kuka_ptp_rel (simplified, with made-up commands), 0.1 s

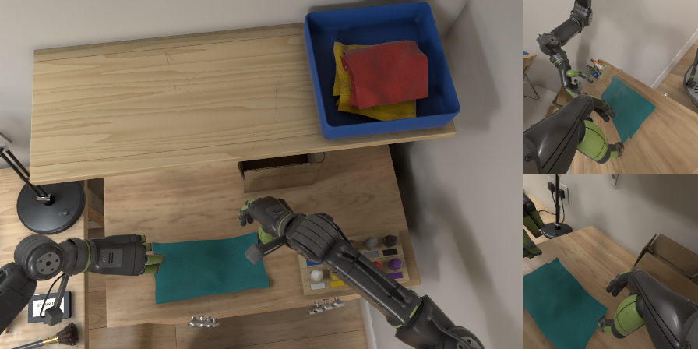R joints 51 49 -53 99 65 -63 34, 525 -185 92, -16 28 -95, 97 22 -10, 47, tips 15 15 124, 24 78 125, 6 78 125, -10 41 66, -21 40 59. L joints 75 33 -86 79 115 -56 -78, 519 56 86, 19 -14 -97, 28 96 -9, 47, tips 15 -16 124, 24 -78 125, 6 -78 126, -10 -40 66, -21 -39 59. Torso joints 470. Base. Camera 337 -149 1044, 31 -8 -95, -22 -98 1

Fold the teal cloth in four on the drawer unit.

R: PTP_REL {A1 0.30, A2 0.04, A3 0.10, A4 -0.47, A5 1.96, A6 0.28, A7 -4.14}
L: PTP_REL {A1 1.02, A2 0.58, A3 -1.05, A4 2.07, A5 -1.15, A6 1.34, A7 2.98}
